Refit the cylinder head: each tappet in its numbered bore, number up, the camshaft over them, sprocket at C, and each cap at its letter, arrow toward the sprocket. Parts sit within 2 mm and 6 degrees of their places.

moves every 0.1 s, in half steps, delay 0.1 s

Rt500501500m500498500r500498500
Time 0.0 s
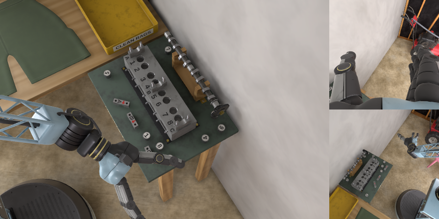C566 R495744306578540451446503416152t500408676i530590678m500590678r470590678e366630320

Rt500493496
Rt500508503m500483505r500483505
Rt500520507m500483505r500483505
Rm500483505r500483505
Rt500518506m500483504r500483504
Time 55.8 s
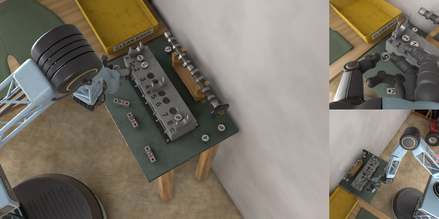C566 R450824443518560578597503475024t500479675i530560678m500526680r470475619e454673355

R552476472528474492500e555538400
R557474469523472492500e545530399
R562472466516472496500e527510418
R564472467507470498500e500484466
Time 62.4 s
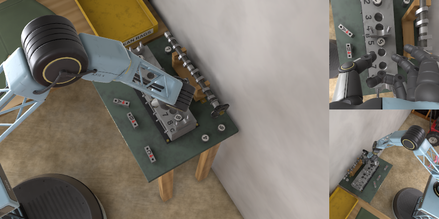C566 R505817406491590542595496531040t500467676i530560678m500530678r470475619e444661360

R552472430499536504500e502486471
R553472426498536506500e502486473
R553472426498536506500e503488476
R555472429499536504500e502490478
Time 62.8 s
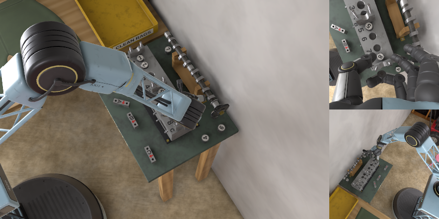C566 R515812393498590543600499508040t500467676i530560678m500530678r470475619e444659356

R552474430499536504500e502492478
R553476428499538504500e504496478
R552486430499536504500e510502482
R542524444501528504500
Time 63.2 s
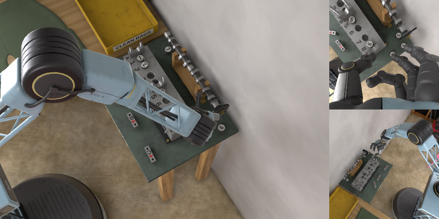C566 R528806375507591541597503478040t500467676i530560678m500530678r470475619e445658350

R531566459499520502500
R516596480499512502500
R506602500e543564494
R506598516
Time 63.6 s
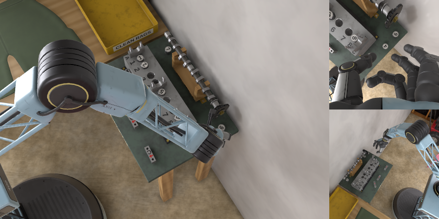C566 R534817368510591540594505466040t500467676i530560678m500530678r470475619e452666349

R509588526
R508568528
R504546522
R503522511
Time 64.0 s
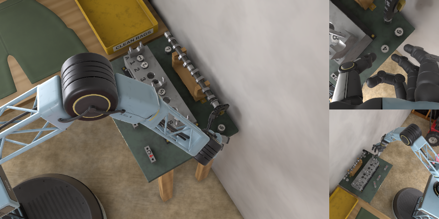C566 R535837373510591540594505465040t500467676i530560678m500530678r470475619e460682351

hold
hold
hold
hold
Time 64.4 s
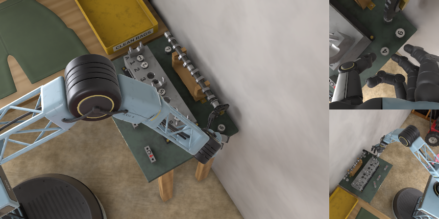C566 R536839374510591540594505465040t500467676i530560678m500530678r470475619e460682351

R502518507
R504536516e512528502
R505544518
R508536515
R503520509
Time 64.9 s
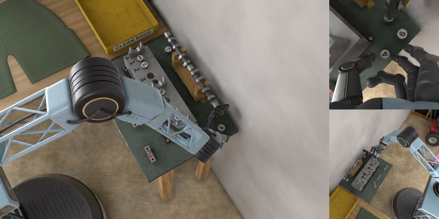C566 R537845376510591540594505465040t500467676i530560678m500530678r470475619e462689352

R501506504
R498500499
R498500499
Rt500510500m500490499
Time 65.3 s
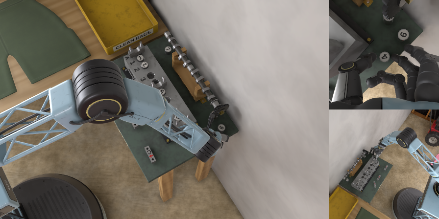C566 R537847377510591540594505465040t500467676i530560678m500530678r470475619e463690352

hold
Rm500491500
Rt500505500m500495500
Rt500508500m500492500
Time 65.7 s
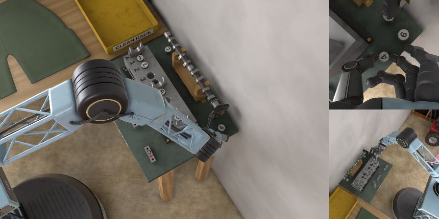C566 R537847378510591540594505465027t500474676i530560678m500524679r470475619e463690352

Rt500510499m500489498
Rt500513498m500487497
Rt500514497m500485495
Rt500514495
Rt500515494
hold
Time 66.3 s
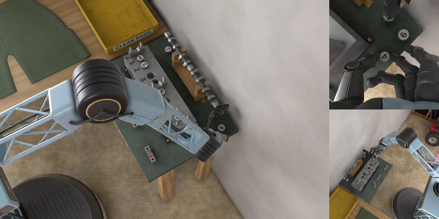C566 R537847378510591540594505465024t500477677i530560678m500525680r470475619e463689352

hold
hold
R497476489
R492446477
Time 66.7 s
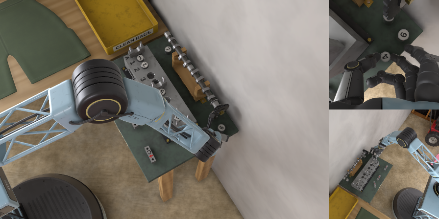C566 R537847377510591540594505465024t500479676i530560678m500526680r470475619e462688352

R489416466e475428480
R486402462
R492392472
R493390489502500501500
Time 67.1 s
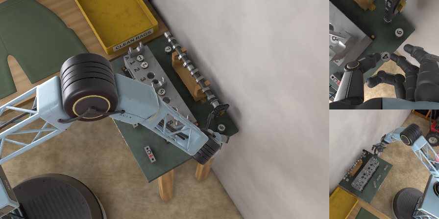C566 R534829370511591540594504465024t500479676i530560678m500526680r470475619e455672349

R490400505506508493500e455422482
R485418514512516489500
R482444520517522486500
R480468523517522484500
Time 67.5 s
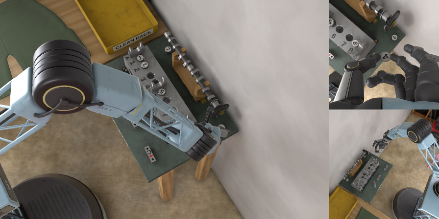C566 R532810372519588544591501458024t500479676i530560678m500526680r470475619e447657344

R481488521517522486500e492470441
R482494518514518488500e500482446
R485496514514516489500
R485498516512516489500
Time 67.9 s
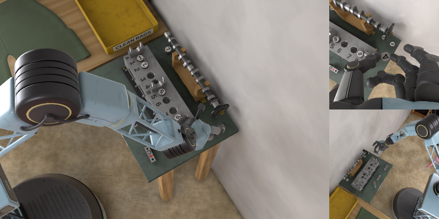C566 R529807376535580549583498445024t500479676i530560678m500526680r470475619e445652334

R484500520512516487500e496498505
R484500520512516487500
R485500516514518488500
R484502520515522486500
